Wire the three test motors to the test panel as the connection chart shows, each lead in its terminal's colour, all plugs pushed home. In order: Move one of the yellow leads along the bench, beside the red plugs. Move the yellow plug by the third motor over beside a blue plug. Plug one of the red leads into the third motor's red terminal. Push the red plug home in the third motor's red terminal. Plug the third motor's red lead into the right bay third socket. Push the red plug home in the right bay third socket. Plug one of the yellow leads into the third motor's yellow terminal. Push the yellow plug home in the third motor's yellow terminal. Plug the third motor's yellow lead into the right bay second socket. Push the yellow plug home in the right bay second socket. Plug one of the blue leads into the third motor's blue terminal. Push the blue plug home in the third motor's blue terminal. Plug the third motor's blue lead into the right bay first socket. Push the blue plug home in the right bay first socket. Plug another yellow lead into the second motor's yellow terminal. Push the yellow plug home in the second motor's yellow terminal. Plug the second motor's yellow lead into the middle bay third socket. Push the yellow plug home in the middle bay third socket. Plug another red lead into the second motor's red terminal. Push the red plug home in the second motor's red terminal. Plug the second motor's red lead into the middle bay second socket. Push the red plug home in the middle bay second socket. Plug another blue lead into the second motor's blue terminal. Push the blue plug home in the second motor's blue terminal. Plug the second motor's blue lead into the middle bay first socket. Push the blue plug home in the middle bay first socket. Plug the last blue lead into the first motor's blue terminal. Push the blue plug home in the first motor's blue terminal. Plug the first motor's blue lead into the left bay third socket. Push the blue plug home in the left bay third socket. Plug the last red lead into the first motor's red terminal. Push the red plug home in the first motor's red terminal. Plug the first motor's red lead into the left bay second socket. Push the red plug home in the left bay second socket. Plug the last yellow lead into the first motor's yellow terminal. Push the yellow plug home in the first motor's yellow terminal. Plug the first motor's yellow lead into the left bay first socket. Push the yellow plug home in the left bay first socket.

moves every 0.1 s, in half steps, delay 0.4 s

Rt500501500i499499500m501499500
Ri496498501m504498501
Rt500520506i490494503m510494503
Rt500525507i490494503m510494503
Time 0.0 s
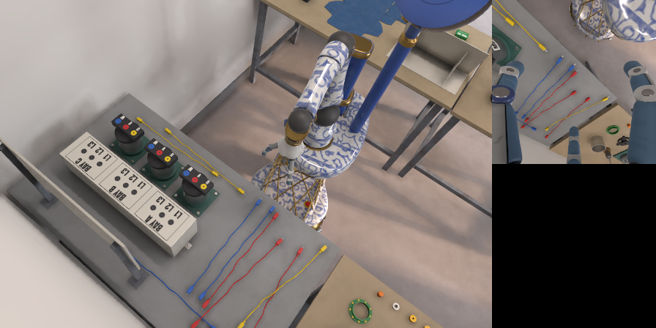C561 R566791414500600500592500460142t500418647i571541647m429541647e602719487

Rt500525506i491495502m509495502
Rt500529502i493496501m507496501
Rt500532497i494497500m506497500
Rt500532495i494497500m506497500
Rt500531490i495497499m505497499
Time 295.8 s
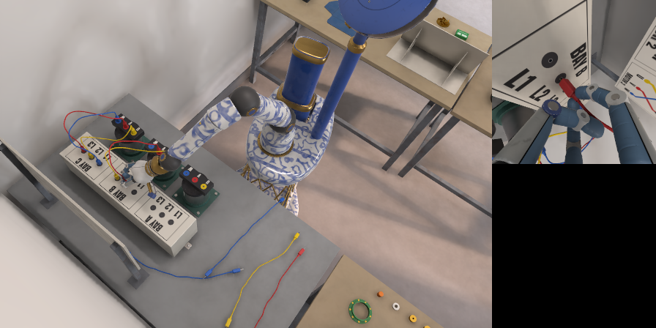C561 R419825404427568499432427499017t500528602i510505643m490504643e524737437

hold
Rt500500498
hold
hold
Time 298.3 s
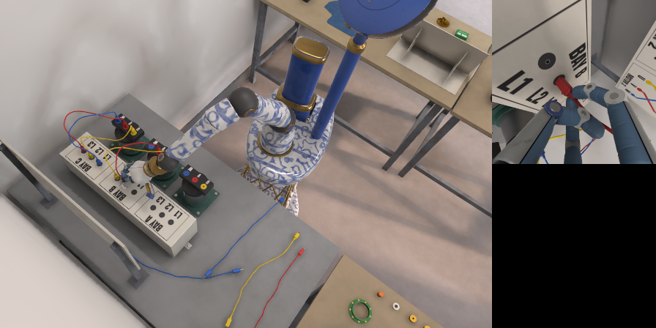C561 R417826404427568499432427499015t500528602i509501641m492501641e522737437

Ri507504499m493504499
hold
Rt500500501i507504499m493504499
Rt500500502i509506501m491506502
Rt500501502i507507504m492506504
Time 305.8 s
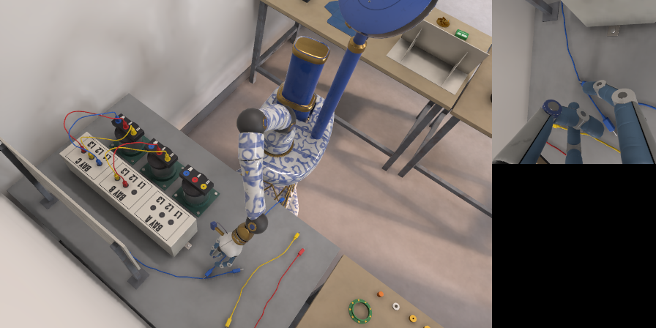C561 R506841338445578469568563539033t500528602i520511647m480511647e530742421

R496560493497484503500
R491550488
R492528492
R497510497498500500500
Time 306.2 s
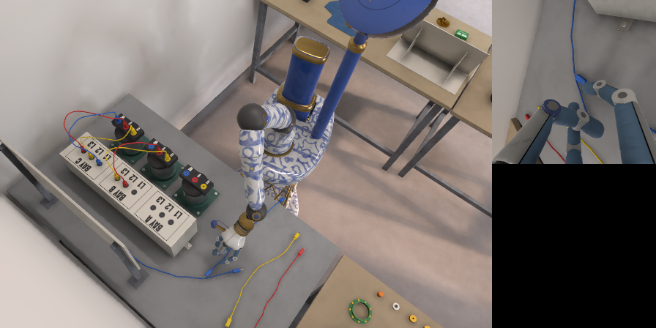C561 R509850341452572451550569552033t500528602i520511647m480511647e527744423

hold
hold
R487506489
R475512479
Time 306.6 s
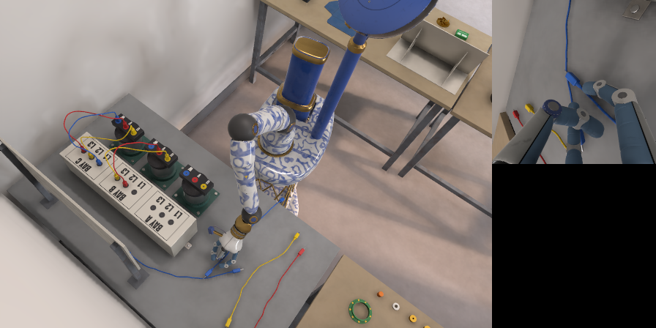C561 R508859339453571447547570553033t500528602i520511647m480511647e523749419

R472518477
R479520480
R484520483
R489520488
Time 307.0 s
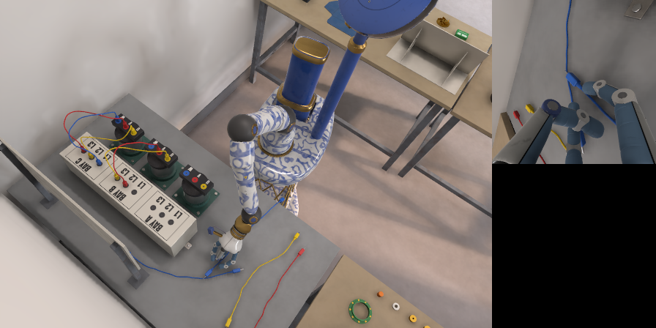C561 R506859337453571447547571553033t500528602i520511647m480511647e522751418

R495512495
hold
R500500500
hold
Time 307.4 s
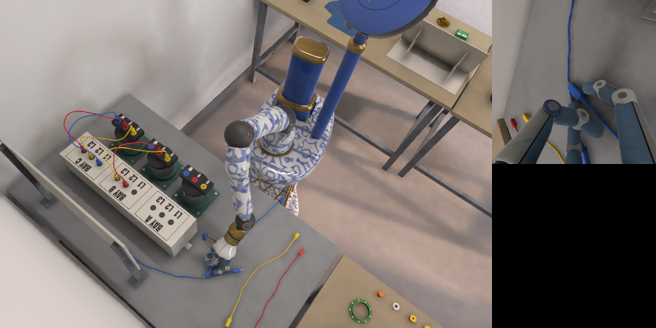C561 R502864333453571447547571553033t500528602i520511647m480511647e520756416

Ri494497500m507496501
Ri489494497m515492492
Rm515492492
Rm515492491
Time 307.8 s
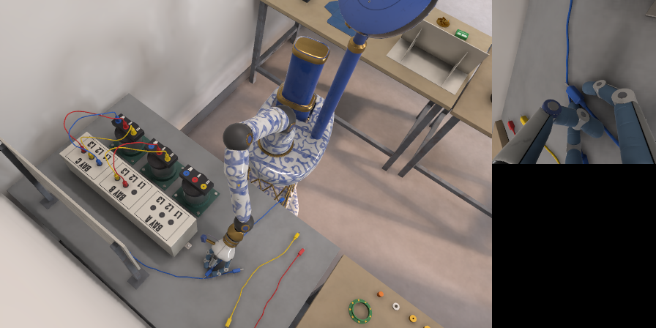C561 R502865333453571447547571553032t500528602i520511646m480511646e520757415

Ri494498498m515494491
Rm516496490
Ri492500498m514498492
Rt500500499i490499497m511499494
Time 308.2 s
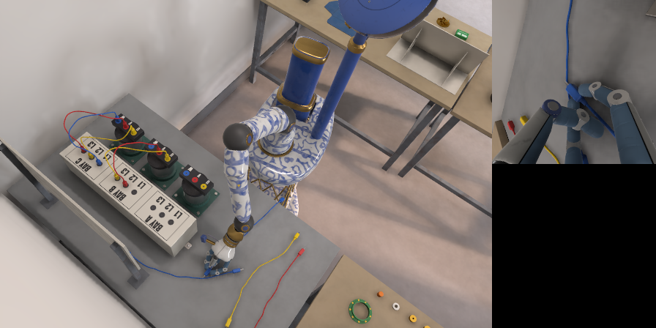C561 R502865333453571447547571553022t500528602i515507646m489505643e519757415

Rt500500498i489498496m509501496
hold
hold
hold
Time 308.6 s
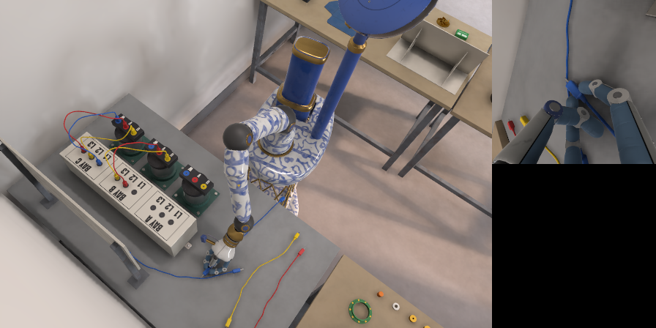C561 R502865333453571447547571553020t500528602i518506647m493501640e519757415

hold
Rt500500502i485495495m514495490
Ri484494492
hold
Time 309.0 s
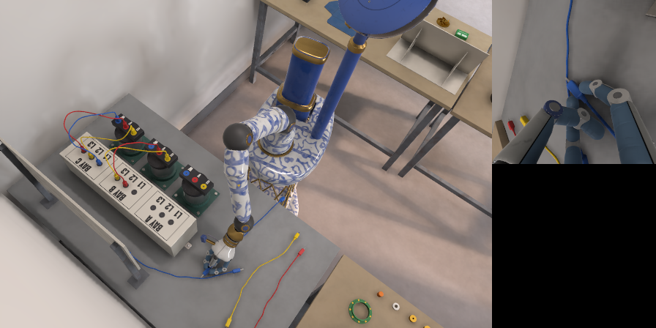C561 R502865333453571447547571553020t500528600i518507647m493502641e520757415

Rm514498491
Rt500500498i486496494m514501493
Rt500500497m514503493
Ri487495494m513503494
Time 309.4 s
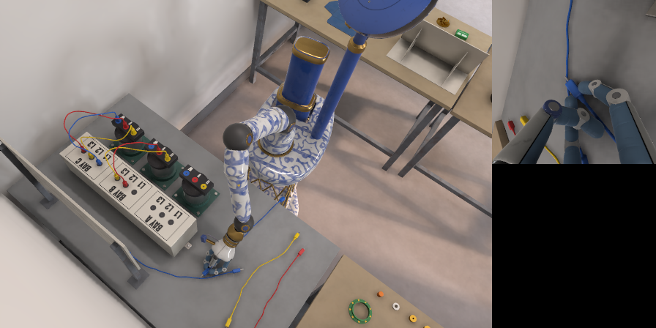C561 R502865333453571447547571553019t500528602i517506647m493497639e519757415

hold
hold
Rt500500501i505503500m492505501
Rt500500502i508505500m493504499
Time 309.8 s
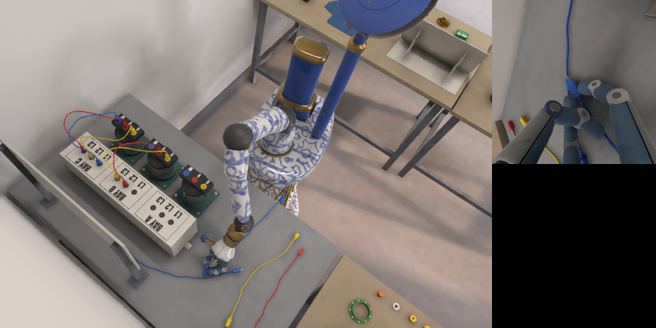C561 R502865333453571447547571553019t500528600i517506647m493497639e519757415

Rm493504499
Rt500500502i505504500m491506502
Ri499502500m490509506
Rt500500498i497501500m495507505
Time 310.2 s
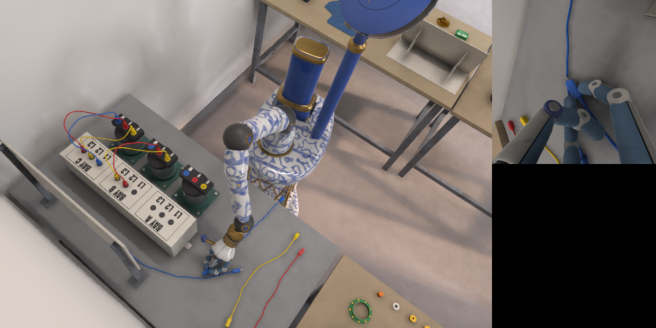C561 R502865333453571447547571553021t500528600i518506646m491499639e519757415

Ri496500500m499505504
Ri495500500m500503503
Ri497500500
Ri499500500
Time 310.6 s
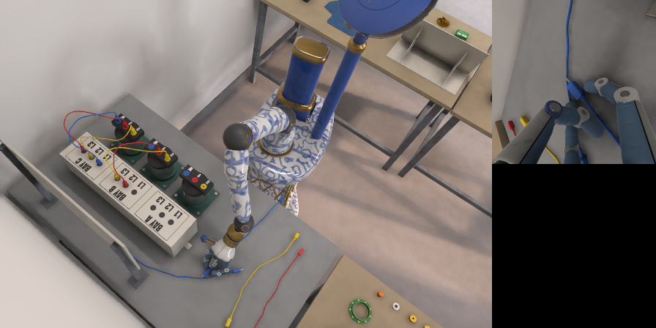C561 R502865333453571447547571553033t500528602i523511647m480507642e519757415

Rt500500501i501500500
Rt500500502
R498500500t500500502
R494502499t500500502
R492504500i500501500
R494504499m501501501
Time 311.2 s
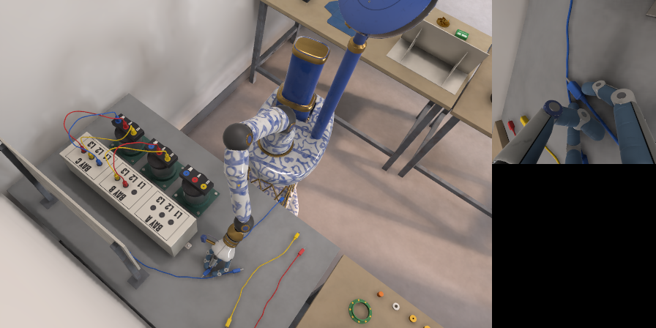C561 R502865333453571447547571553033t500528600i519511647m479511646e520757415

Ri501502501m502502501
Ri503504502m502503502
Ri504505502m502505501
Ri492497501m509499501
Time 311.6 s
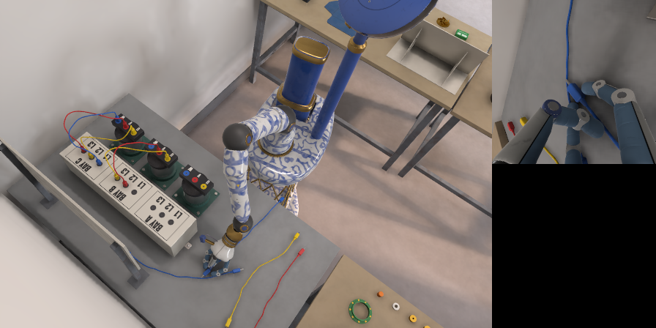C561 R501865333453571447547571553032t500528602i519510646m480510646e519757415

Ri489494497m516493492
Ri489495497m514493493
Ri494499498m509496494
Ri493502498m507500497
Rm506502498
Rm506501498
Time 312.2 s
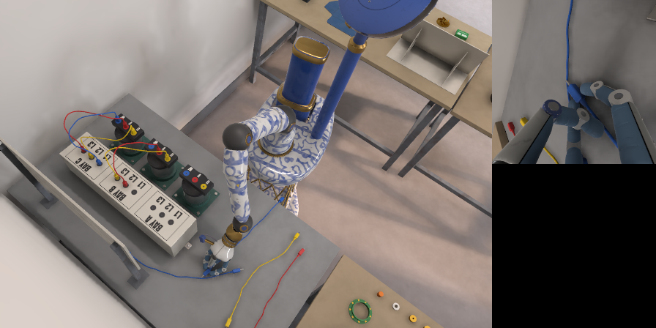C561 R500865333453571447547571553024t500528602i515508647m487508646e519757415

Rt500500499i493501498
hold
hold
Rt500500499i485492492m514492491
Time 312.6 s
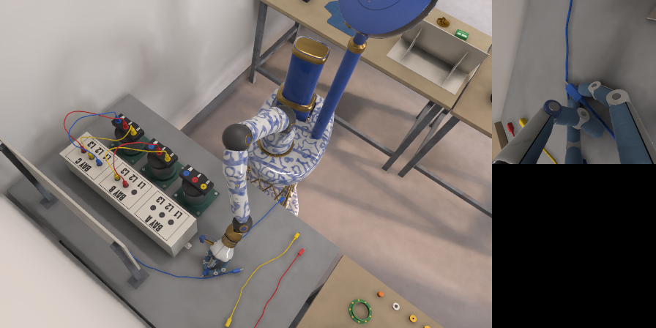C561 R500866333453571447547571553022t500528603i515507647m489506644e519757415

hold
Ri485493492
Rt500500501i486498493m514498492
Rt500500502i487500494m514500493
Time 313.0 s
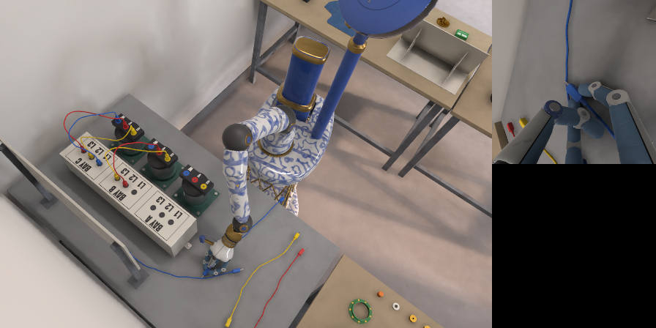C561 R500866333453571447547571553022t500528601i515507647m489506644e519757415

hold
Rt500500498
hold
hold
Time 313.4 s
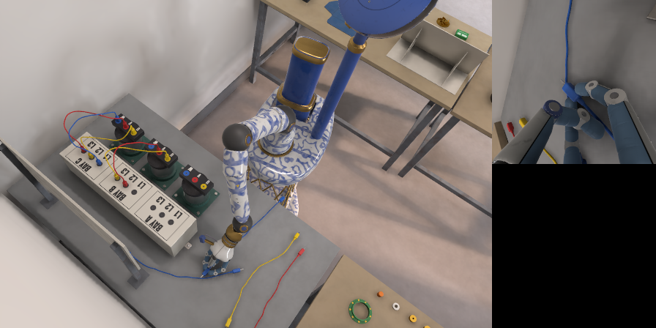C561 R500866333453571447547571553019t500528601i514502645m489501643e519757415

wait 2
R500476498502500500500
R498454498503500497500
R500440498503502497500
R499438496505506497500e525460519
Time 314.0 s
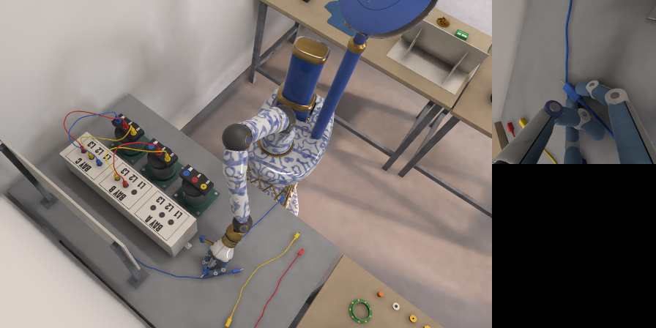C561 R500866333453571447547571553020t500528600i514503645m489502643e519757415

R499438494505510495500
R499438494505516495500
R498440492505518497500
R500444492505520497500
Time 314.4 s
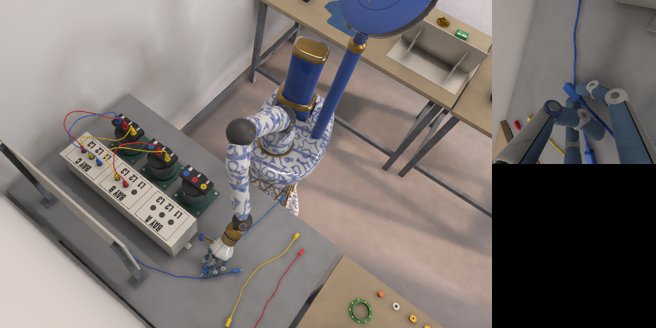C561 R500858332454572448548569554020t500528600i514503645m489502643e523751418

R501448494503520495500
R501450494503520495500
R501452496503522495500
R499454496503522497500
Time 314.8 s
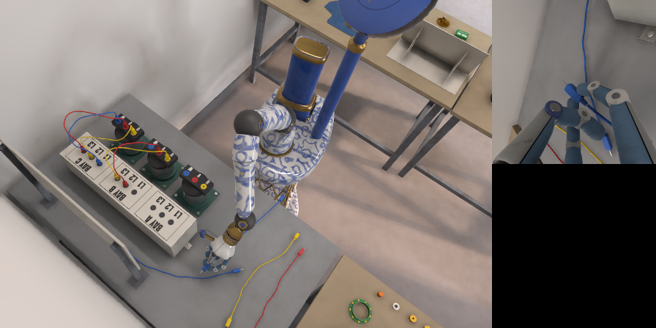C561 R501844332451576457557565550020t500528600i514506646m490505643e529743421

R500458498503520497500
R504462499503518495500
R504464501503518495500
R505464503503520495500
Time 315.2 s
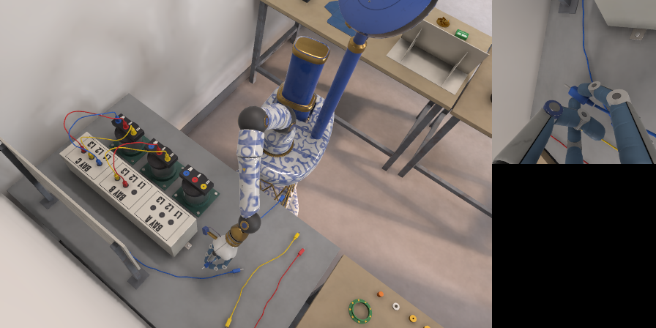C561 R502835331449578465565562544021t500528600i515507646m491506643e531741422

R505466503503520497500
R505466503502518498500
R505466503502518498500
R505466503501518496500
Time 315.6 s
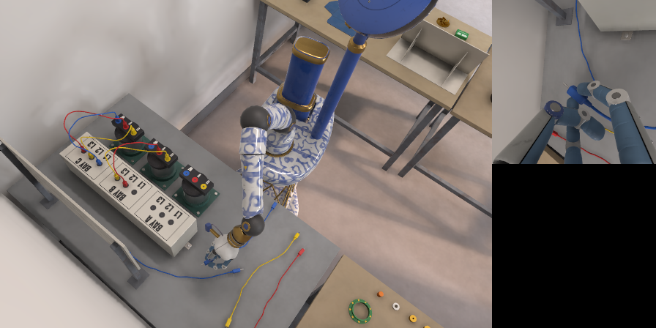C561 R502826332447581475573559534020t500528600i515505646m490503642e533741421

R505466503501518496500
R505466503502518498500
R505468503502518498500
R505468503501518496500
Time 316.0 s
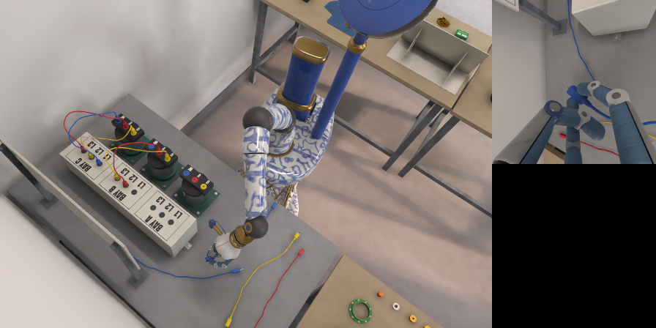C561 R503819333446582483579557525020t500528600i515505646m490503642e535740420

R505468503501518496500
R505468503501518496500e499510488
R505468503501518496500
R501468504500518498500
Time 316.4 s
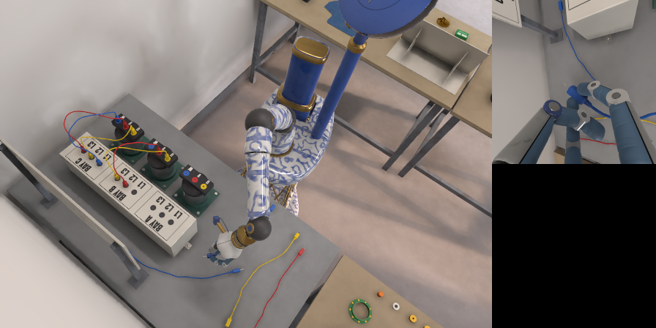C561 R504812333446584489582555516020t500528600i515505646m490503642e536741419

R505468503500518498500
R505474503502516498500
R502484502502510498500
hold
